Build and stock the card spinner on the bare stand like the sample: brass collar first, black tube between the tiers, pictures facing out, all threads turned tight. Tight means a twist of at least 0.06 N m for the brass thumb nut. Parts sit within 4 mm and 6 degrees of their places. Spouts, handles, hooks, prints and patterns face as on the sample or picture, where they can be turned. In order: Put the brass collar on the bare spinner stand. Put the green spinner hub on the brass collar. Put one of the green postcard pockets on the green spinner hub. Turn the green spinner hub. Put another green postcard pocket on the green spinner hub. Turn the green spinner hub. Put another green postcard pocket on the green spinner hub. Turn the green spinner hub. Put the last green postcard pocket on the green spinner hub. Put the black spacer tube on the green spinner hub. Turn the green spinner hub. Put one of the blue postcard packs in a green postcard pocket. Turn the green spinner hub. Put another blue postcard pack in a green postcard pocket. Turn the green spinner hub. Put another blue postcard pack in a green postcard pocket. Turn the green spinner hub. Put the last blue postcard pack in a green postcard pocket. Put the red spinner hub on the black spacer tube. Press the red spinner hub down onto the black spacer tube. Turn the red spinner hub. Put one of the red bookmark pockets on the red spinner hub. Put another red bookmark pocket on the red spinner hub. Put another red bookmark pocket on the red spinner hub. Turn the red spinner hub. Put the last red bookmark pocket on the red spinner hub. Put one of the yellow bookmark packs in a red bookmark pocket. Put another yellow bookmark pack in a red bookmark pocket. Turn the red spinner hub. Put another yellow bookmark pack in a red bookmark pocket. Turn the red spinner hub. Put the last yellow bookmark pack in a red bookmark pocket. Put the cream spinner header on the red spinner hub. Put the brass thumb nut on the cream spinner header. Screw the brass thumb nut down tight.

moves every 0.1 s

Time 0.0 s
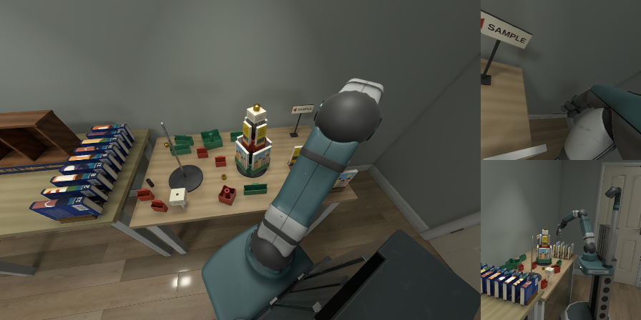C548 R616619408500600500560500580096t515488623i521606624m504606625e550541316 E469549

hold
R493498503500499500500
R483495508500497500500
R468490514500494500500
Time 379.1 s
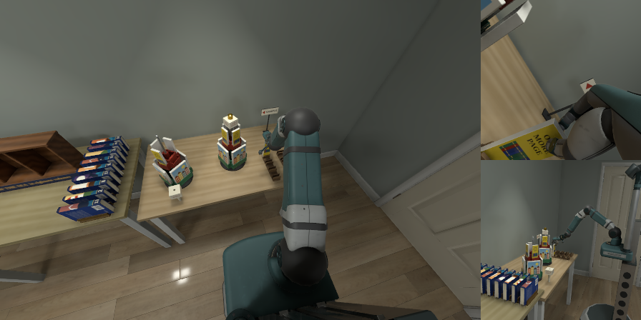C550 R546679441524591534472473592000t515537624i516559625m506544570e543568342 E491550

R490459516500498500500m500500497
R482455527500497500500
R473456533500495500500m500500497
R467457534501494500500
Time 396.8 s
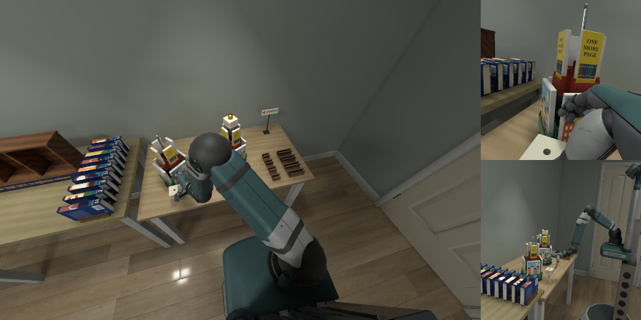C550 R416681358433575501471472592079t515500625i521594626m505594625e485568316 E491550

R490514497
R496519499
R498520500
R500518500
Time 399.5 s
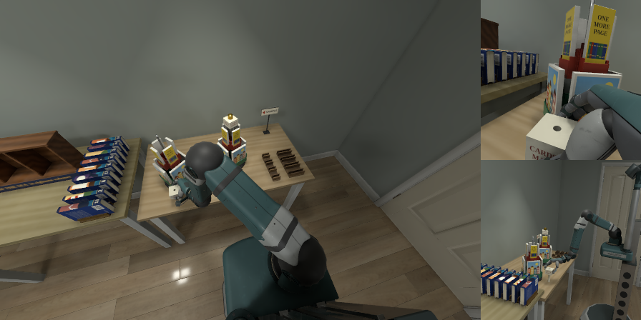C550 R415692358433574500470472591056t515510624i521582625m504580625e480578318 E491550

R500496500t501517498i500489499m500492498
R500489500
R500476499
R501461496500499500500m501493499
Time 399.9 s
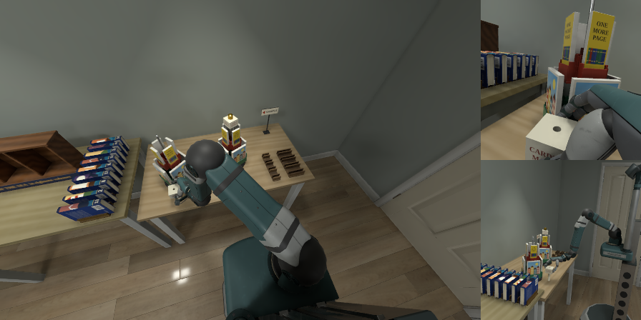C550 R415687358433574500470472591055t515510624i521581625m504579625e482574317 E491550

R500448494
R498440493500499500500
R491437496500498500500
R484438501
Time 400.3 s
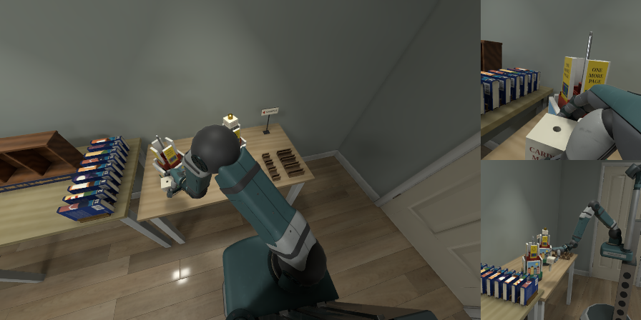C550 R413664356433574499468472591055t515510624i521581625m504579625e491556308 E491550

R476441508500498500500
R471444514
R468447519
R467449521
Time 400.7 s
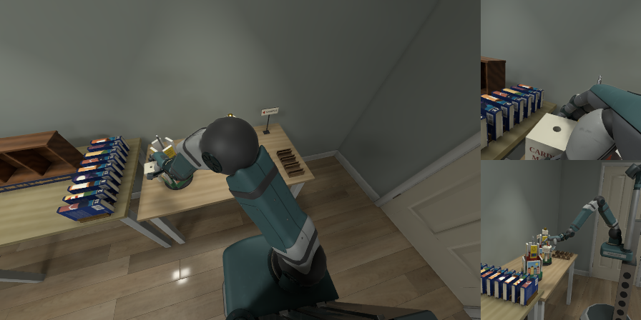C550 R402640361433575498467472590055t515510624i521581625m504579625e498548302 E491550

R466449523
R468450525
R470450527
R473449529
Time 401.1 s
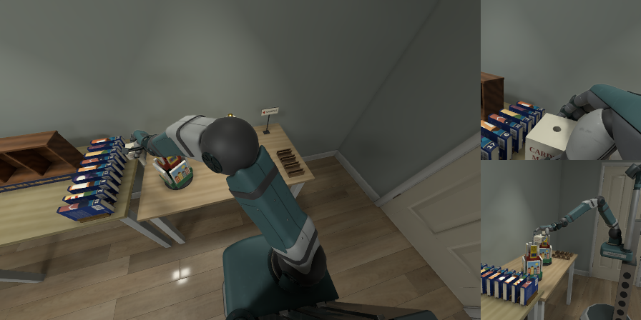C550 R388620371434575498466473590055t515510624i521581625m504579625e498548302 E491550

R479447532500502501500
R487447534500503501500t502518498
R501451536501504501500
R518457538501506500500
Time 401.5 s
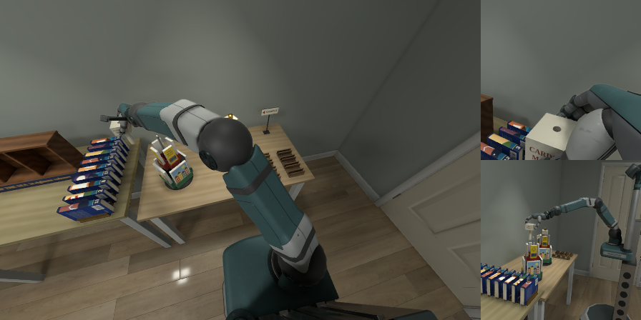C550 R382598384434575501470473591054t515510624i521581625m504579625e496551306 E491550

R534470533500507500500
R545485523500507501500
R544500512501506501500
R534510504501504500500
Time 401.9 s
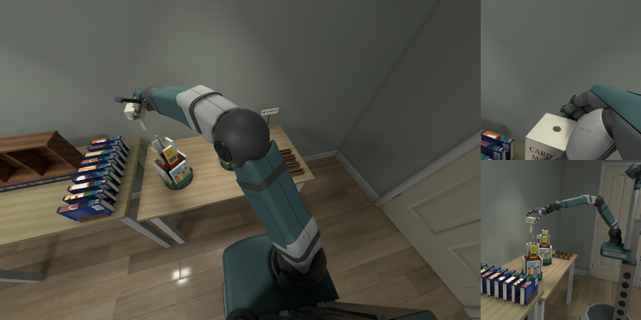C550 R397591395433574507479472594054t515510624i521581625m504579625e504546306 E491550

R522515500
R513515498
R506511498
R502505499499500500500
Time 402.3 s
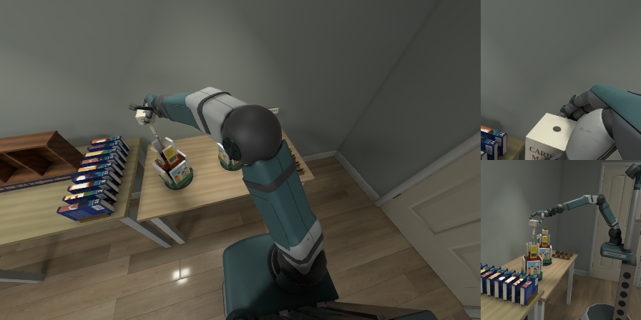C550 R404597395434574509481472594054t515510624i521581625m504579625e507544304 E491550

hold
Rt503518498
hold
R500500500499500499500
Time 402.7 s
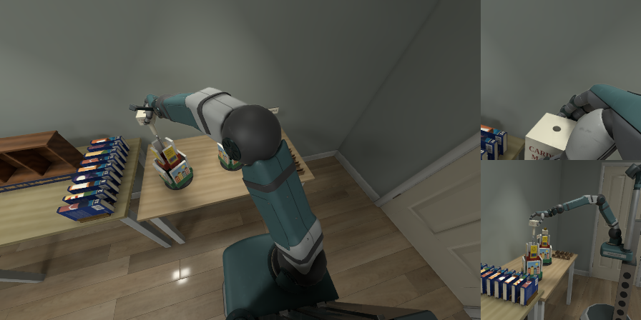C550 R404597395434575508481472594054t516510624i521581625m504578625e507544304 E491550

R499502501498500498500
R498504502497500499500
R498505503
R499506503499500500500
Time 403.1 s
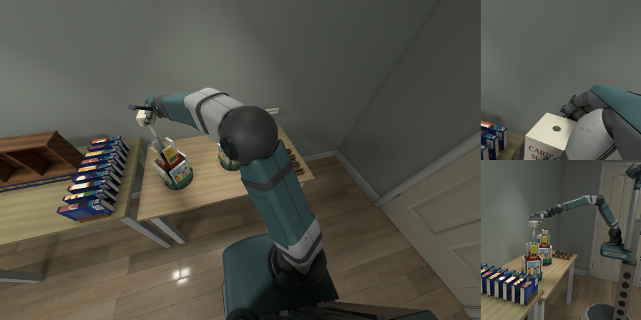C550 R403599395435576506481476595054t517510624i521581625m504578625e506545306 E491550

R500507501
R500507500500500500500
R500507499
R501506499
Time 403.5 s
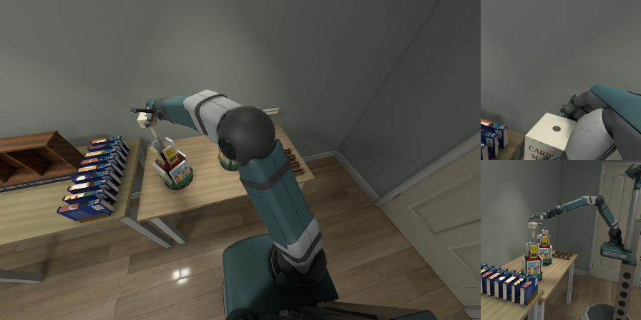C550 R403602396435576506481476595054t517510624i521581625m504578625e505546306 E491550

hold
hold
hold
Rt501517498
hold
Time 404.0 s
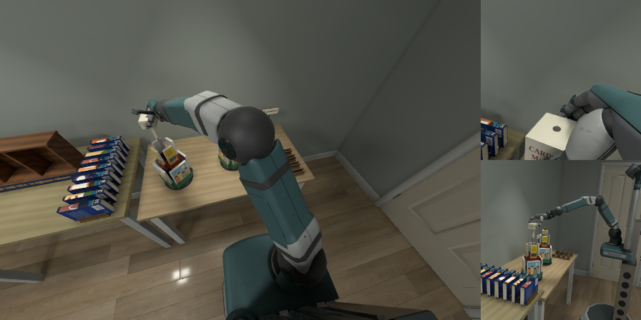C550 R403603395435576506481476595054t516510624i522581625m505578625e505546306 E491550

hold
R500499499
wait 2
R500510499
R500521499
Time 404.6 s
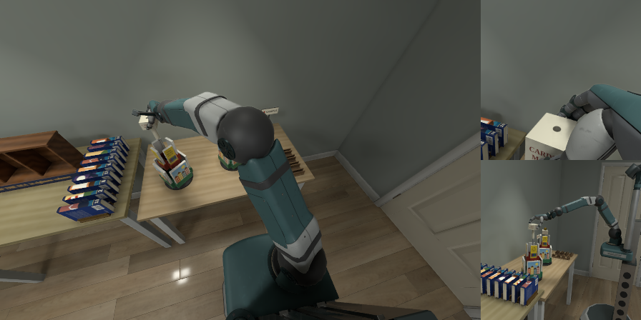C550 R403606395435576506481476595054t515510624i522581625m505578625e505546307 E491550

R500526500502498496500
R499523499504495493500
R499516499506493490500
R498510499506493489500
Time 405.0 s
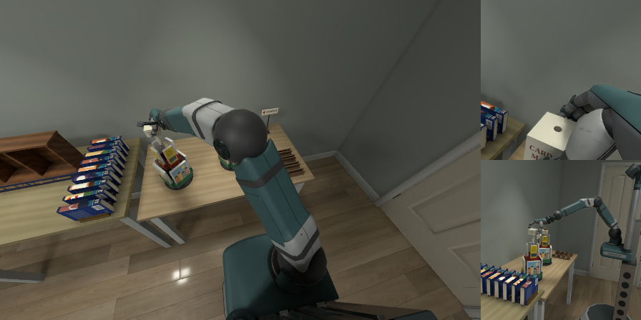C550 R403615395443582507471472592055t517510624i521581625m505579626e502549309 E491550

R498508499507492488500
R499508499507492488500
R499510499507491488500
R498510500507491489500
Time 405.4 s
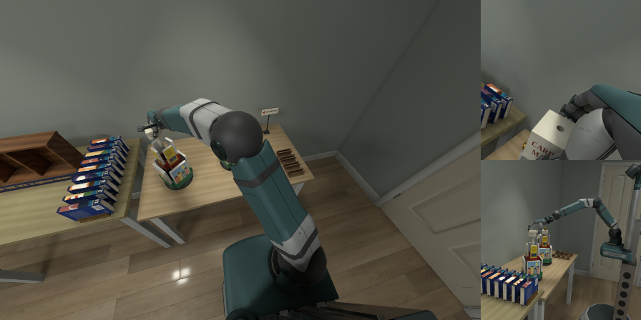C550 R402618395457590510456470584055t518511624i521582625m504580626e501550310 E491550

R498510500507491489500t498516499m500491498
R498511500507491489500
R498511500507491489500
R498511500507490489500
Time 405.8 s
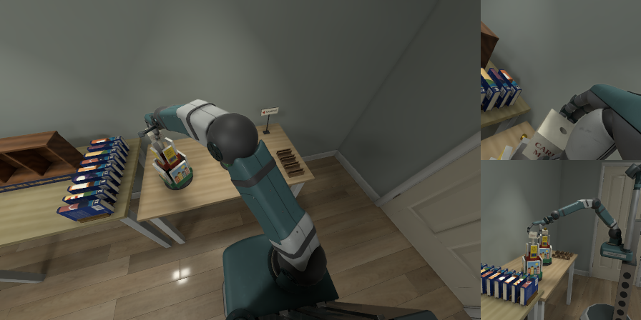C550 R402621395470594513441471575055t517511624i521582625m504580627e498552311 E491550

R499510500508490489500
R499511500508490489500
R499510500507490490500
R499509500507490490500
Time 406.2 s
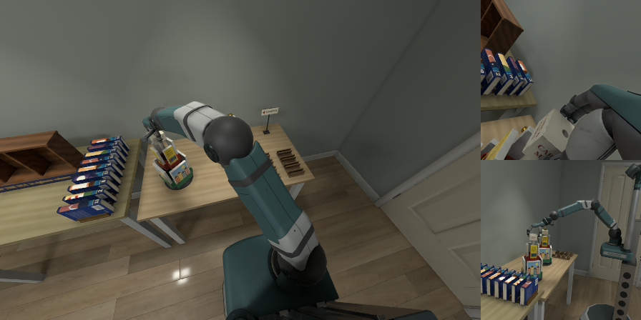C550 R402626395483597519427474563055t516511624i521581625m504580627e496555312 E491550

R499510500506492492500
R500510500505494495500
R500509500503497497500
R500509500501499499500t500517498i500493500m500491496
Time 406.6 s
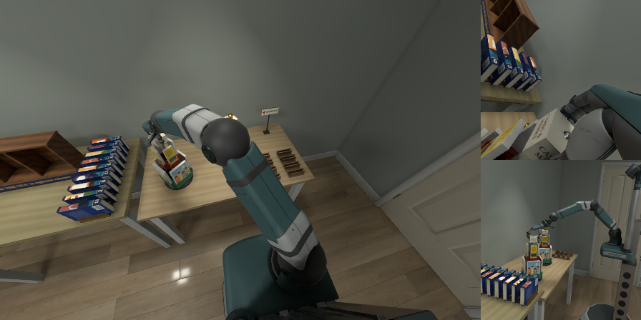C550 R402630394488597523420477556054t515510624i521580625m504580627e495556313 E491550

hold
R501502500
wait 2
Rt500513499i500494500m500492498
Rt500504500i500498500m500497500
Rt500499500i500501500m500501500
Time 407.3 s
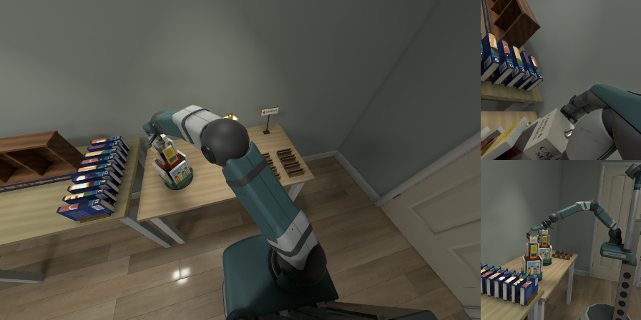C550 R402631394488597523421477556056t515510624i521581625m504581626e495557313 E491550

Rt500497500i500503500m500503500
R501499501t500495500i500505500m500505500
R501497501t500493500i500508500m500509499
R500487500t500496500m500507499
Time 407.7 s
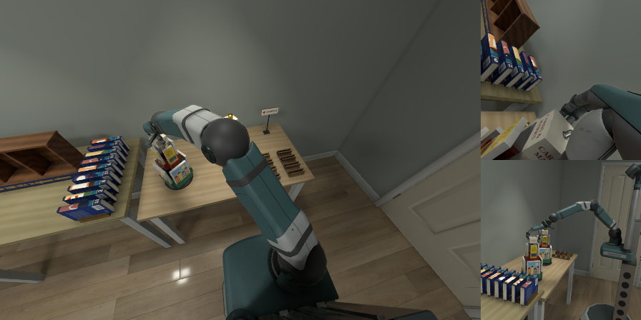C550 R402630395488596523421477556069t515504624i521588625m504588626e495557313 E491550

R500476498m500503499
R501464490497500499500
R502458480494500497500
R503460469490501496500
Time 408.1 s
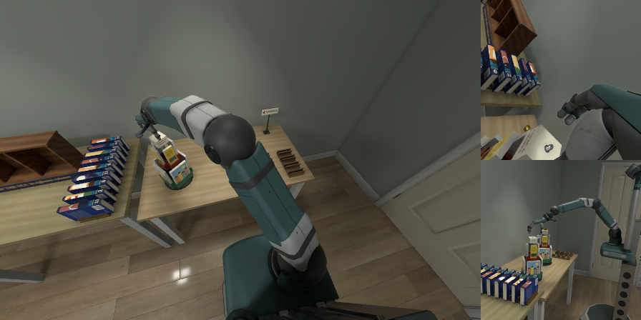C550 R402615389490598518420482557071t515503624i521590625m504590625e497552309 E491550

R503465462488501495500
R502471464489501494500
R501477470490501495500
R500484479493501496500t500501500
